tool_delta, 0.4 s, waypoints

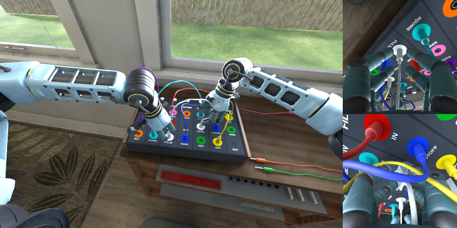R 141 438 359, -25 96 -9, 35 0 -94, 3, tips 19 -11 131, 19 9 131, -19 12 130, -19 -12 130. L -25 415 290, 21 96 15, -58 0 82, 19, tips 18 18 131, 19 -18 131, -19 -17 131, -19 18 131. Base. Camera 537, 0 75 67, 100 0 0

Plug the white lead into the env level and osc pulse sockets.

R498501494500501500518t500491500i500509500m500506501r500494501 L500500500500500500501t500501500i500500500m500500500r500500500 B500500500
